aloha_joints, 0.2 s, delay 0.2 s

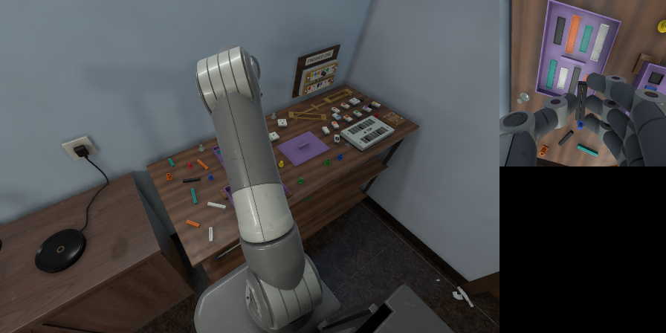R joints 9 42 -26 82 7 67 109, 654 -275 193, 10 2 -99, -98 -18 -10, 8, tips 0 -18 175, 30 13 178, 0 13 178, -30 13 178. Torso joints 818. Base. Camera 4 114 843, 54 -36 -76, -55 -83 0
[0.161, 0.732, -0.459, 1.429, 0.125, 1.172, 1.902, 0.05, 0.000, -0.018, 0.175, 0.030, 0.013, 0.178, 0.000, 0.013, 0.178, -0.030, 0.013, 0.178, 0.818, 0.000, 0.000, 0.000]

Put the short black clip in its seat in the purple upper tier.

[0.254, 0.990, -0.458, 1.085, 0.184, 1.242, 1.990, 0.00, 0.000, -0.009, 0.172, 0.030, 0.009, 0.176, 0.000, 0.006, 0.175, -0.030, 0.010, 0.177, 0.818, 0.000, 0.000, 0.000]
